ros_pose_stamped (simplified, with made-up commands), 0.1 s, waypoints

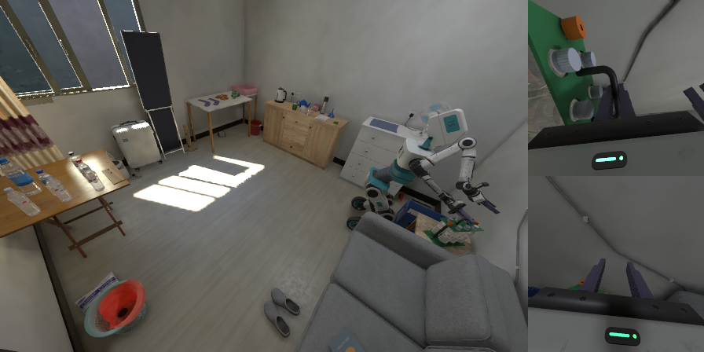R 542 -351 952, 93 0 -38, 0 -100 0, 50. L 554 -302 753, 57 -82 -6, 3 -5 100, 13. Base. Camera -539 -1898 1783, -33 70 -63, 87 49 8
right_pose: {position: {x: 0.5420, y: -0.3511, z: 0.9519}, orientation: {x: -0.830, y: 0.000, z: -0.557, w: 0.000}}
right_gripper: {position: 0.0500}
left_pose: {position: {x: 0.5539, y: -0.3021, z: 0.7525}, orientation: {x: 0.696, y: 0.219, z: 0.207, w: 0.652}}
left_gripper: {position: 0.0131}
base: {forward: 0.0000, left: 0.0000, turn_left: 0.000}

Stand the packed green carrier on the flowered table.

right_pose: {position: {x: 0.5403, y: -0.3502, z: 0.9544}, orientation: {x: -0.831, y: 0.001, z: -0.557, w: -0.001}}
left_pose: {position: {x: 0.5514, y: -0.3058, z: 0.7545}, orientation: {x: 0.691, y: 0.220, z: 0.206, w: 0.658}}
left_gripper: {position: 0.0004}
base: {forward: 0.0002, left: 0.0000, turn_left: -0.001}
